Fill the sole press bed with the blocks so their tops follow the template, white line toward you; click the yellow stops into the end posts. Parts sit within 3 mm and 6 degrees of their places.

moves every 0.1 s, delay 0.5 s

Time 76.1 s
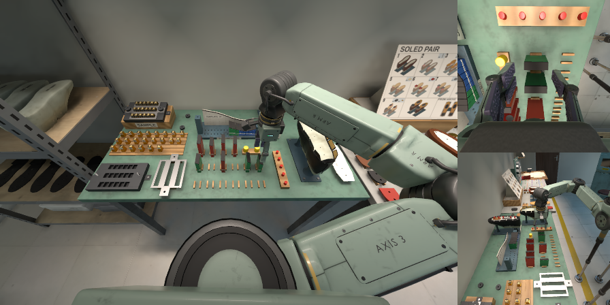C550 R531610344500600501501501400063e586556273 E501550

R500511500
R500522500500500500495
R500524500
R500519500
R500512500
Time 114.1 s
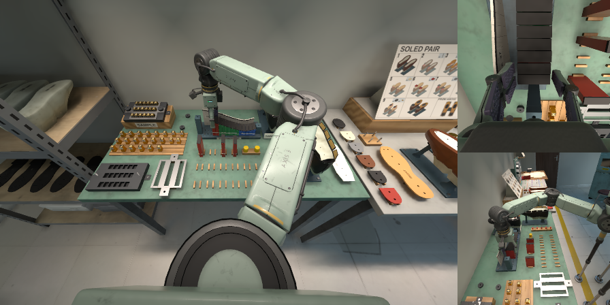C550 R481612394500600500501500400063e543558328 E501550

R519480477
R529494466
R531503463
R529508463
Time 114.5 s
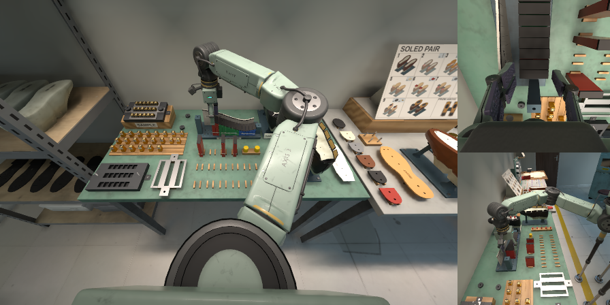C550 R482605394500600500501500400063e542554328 E501550

R530513463
R528515466
R523516471
R516515479
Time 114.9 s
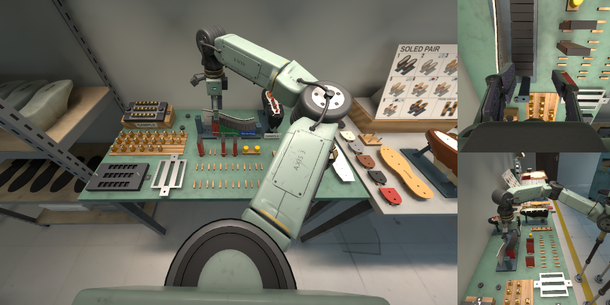C550 R489595385500600501501501400063e550549321 E501550

R510512488
R505508495
R501504499
hold
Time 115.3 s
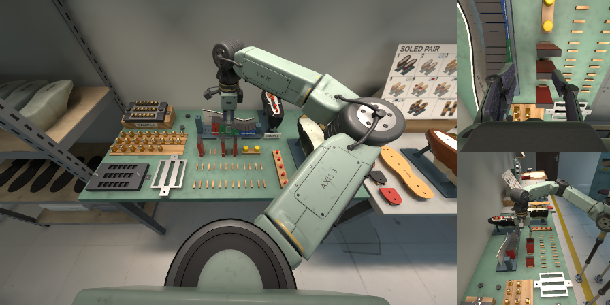C550 R501599370500600501501501400063e566551308 E501550

R500500500
hold
R500505500
R500516500
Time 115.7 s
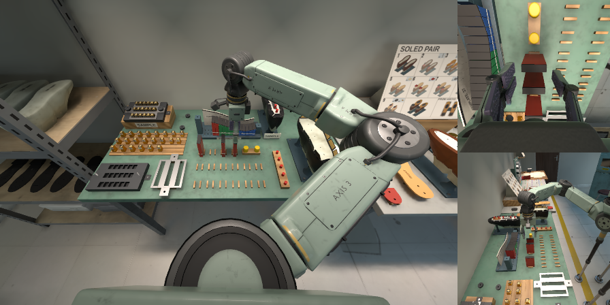C550 R506604364500600500501500400063e571554302 E501550

R500522500500500500495
R500520500
R500514500
R500508500
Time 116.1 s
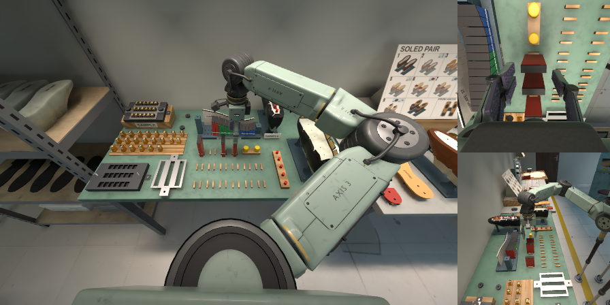C550 R506605364500600500501500400063e571554302 E501550

hold
hold
R500500500500500500487
hold
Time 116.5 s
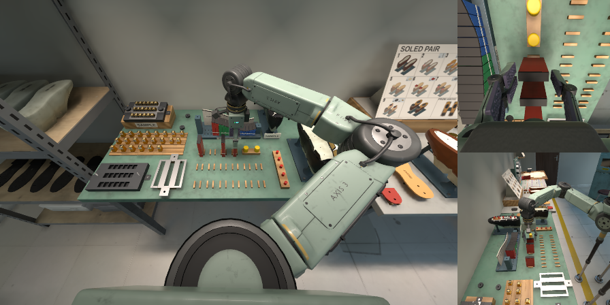C550 R506613364500600500501500400058e572557302 E501550

hold
hold
R500498500
R500489500
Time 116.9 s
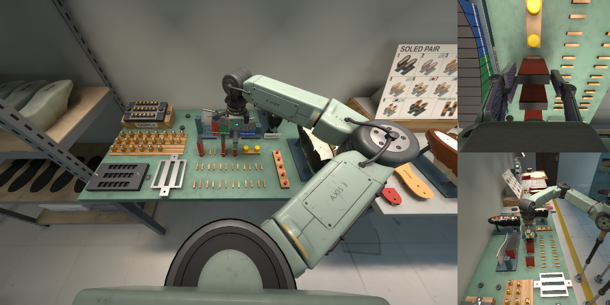C550 R506615364500600500501500400058e572558302 E501550

R500477500
R500464500
R499454501
R493452508
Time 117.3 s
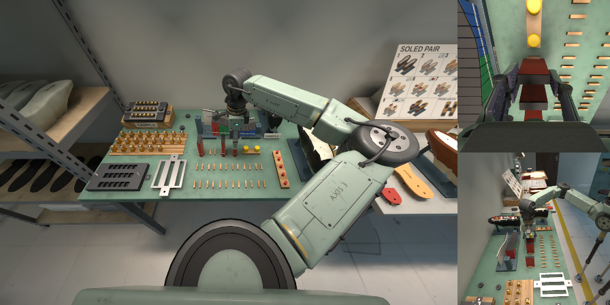C550 R506615364500600500501500400050e572558302 E501550

R485455515
R478463521
R473467527
R470473530
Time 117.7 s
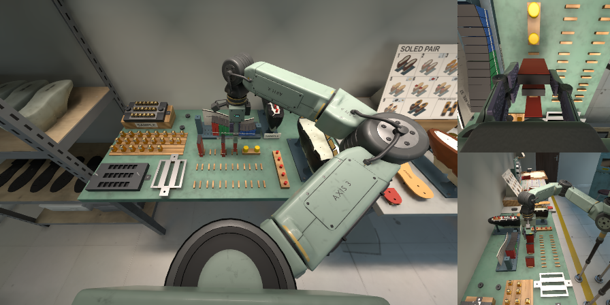C550 R506603364500600500501500400050e572554302 E501550

R468478533
R467485535
R466493535
R470509531
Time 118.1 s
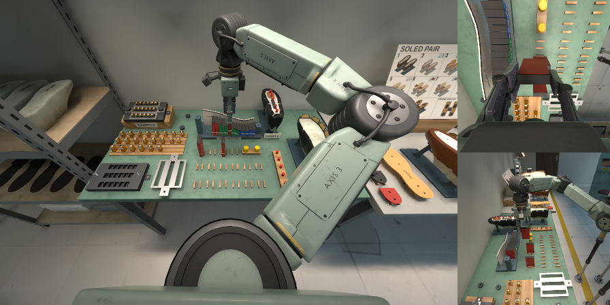C550 R499584371500600499501499400050e563544308 E501550

R476526525
R487540515
R496547505
R501545500
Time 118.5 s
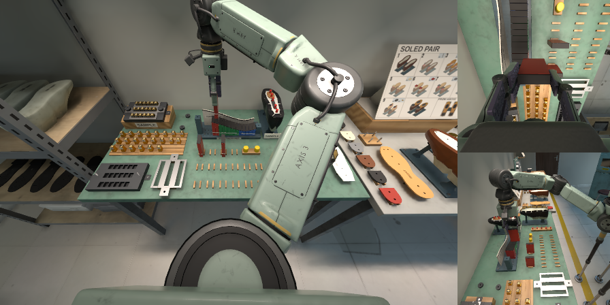C550 R485576386500600499501499400050e545540320 E501550

R501538499
R500525499
R500515500
R501507500
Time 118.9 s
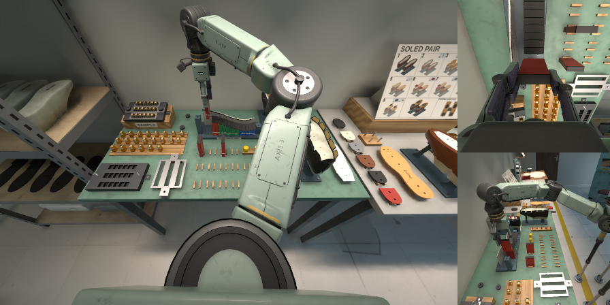C550 R476588394500600500501500400050e534545328 E501550

hold
hold
hold
R501502500
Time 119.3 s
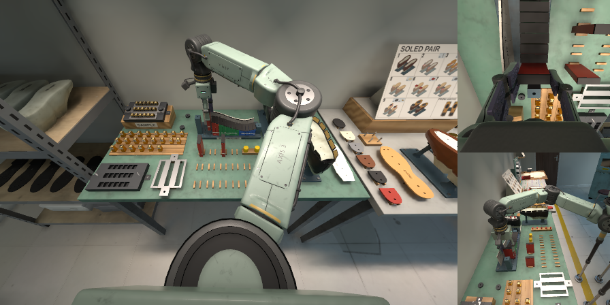C550 R476603394500600500501500400050e538552329 E501550

R502505500
R503507500
R502506499
R501505499
R500505500
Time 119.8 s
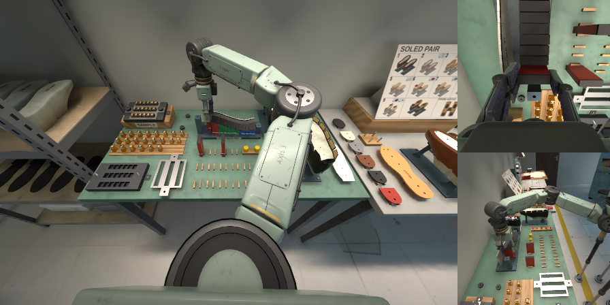C550 R477604394500600500501500400050e538553329 E501550

R500506500
R500506500
R501505500
R500504500
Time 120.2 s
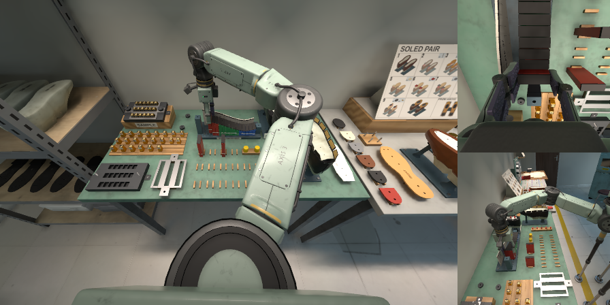C550 R477607394500600500501500400050e539554329 E501550

hold
hold
hold
R500500499500500500513
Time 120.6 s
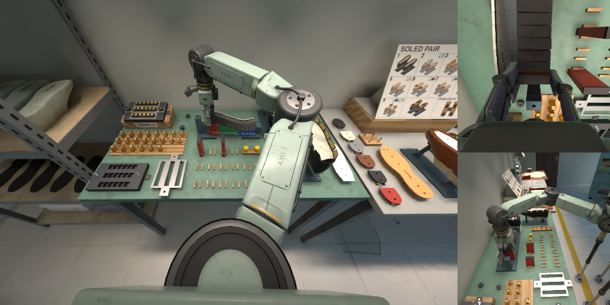C550 R477609394500600500501500400050e540556329 E501550

hold
R500500500
hold
hold
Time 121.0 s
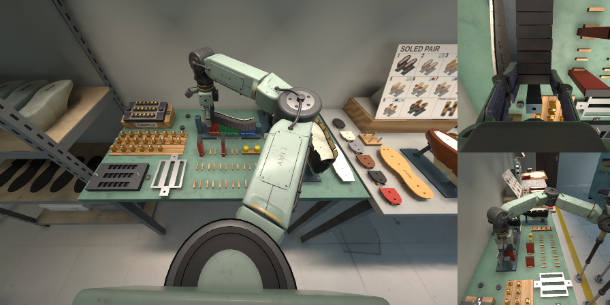C550 R477611394500600500501500400050e540556329 E501550

hold
R500495500
R500486500
R500473499
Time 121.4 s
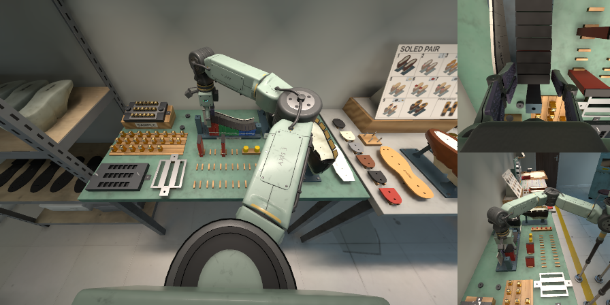C550 R477611394500600500501500400063e540556329 E501550

R500462498
R497462490
R492469476
R489480464
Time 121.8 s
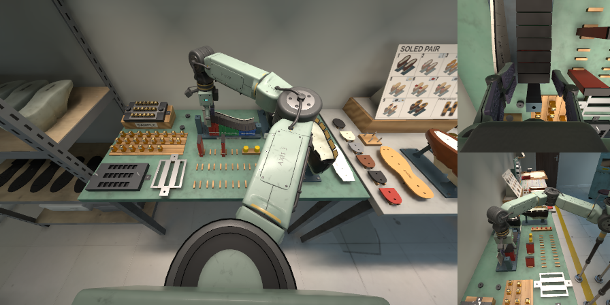C550 R477609394500600500501500400063e540556329 E501550

R488492458500500500500
R488504457
R488515459
R490522465
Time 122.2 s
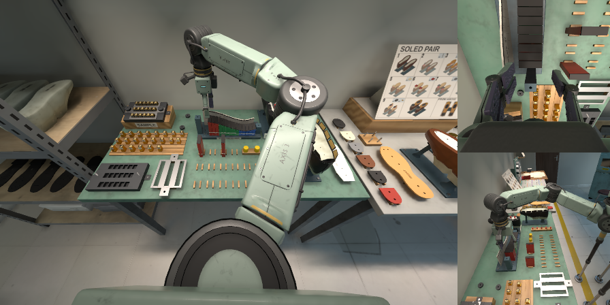C550 R477594391500600500501500400063e539549327 E501550

R493526476
R496525486
R498519494
R500510499
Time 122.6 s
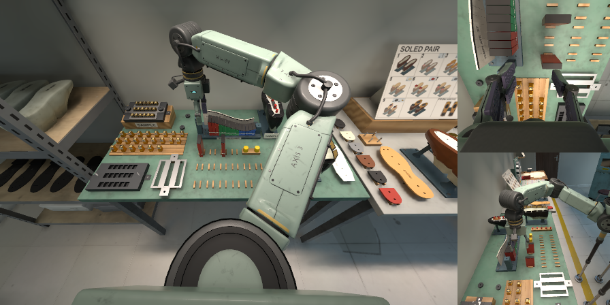C550 R472592373500600501501501400063e545544323 E501550

R500504500
hold
hold
R500510500
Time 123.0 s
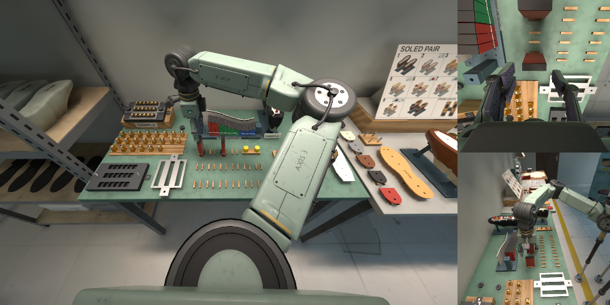C550 R469602363500600500501500400063e549547321 E501550

R500520500500500500495
R500522500
R500517501
R500511500
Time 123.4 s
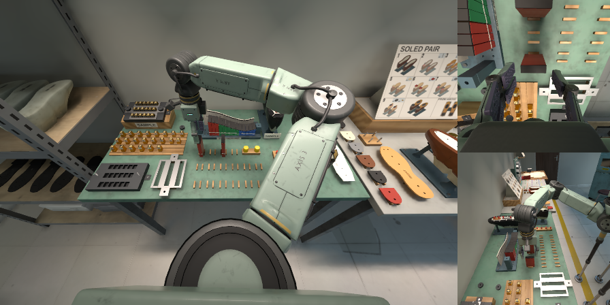C550 R469604363500600500501500400063e549549322 E501550

R500505500
hold
R500500500
R500500500500500500487
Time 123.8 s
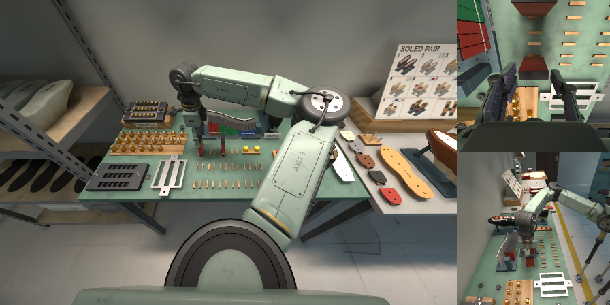C550 R469611363500600500501500400058e549552322 E501550

hold
hold
hold
hold
hold
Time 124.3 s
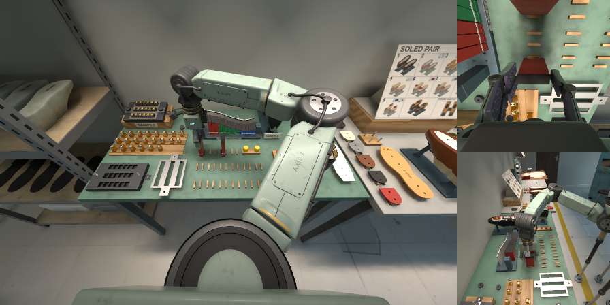C550 R469614363500600500501500400058e550553323 E501550

R500494500
R500484500
R501470504
R502457511
